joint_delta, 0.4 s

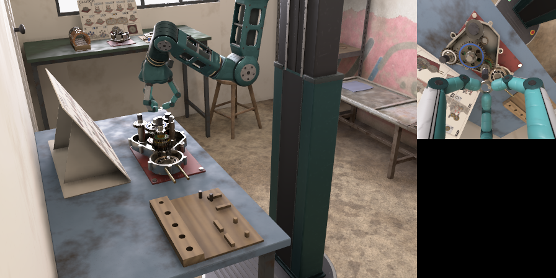R joints -1 1 124 -41 -110 -122, 373 -61 978, 0 1 -100, -23 97 1, 21, tips 0 -20 136, 16 9 136, -16 9 136. Torso joints 790. Base. Camera 714 1111 1451, -36 -83 -43, -91 41 -3

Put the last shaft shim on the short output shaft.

R600495417514571551485t500502499i496498498m504498498
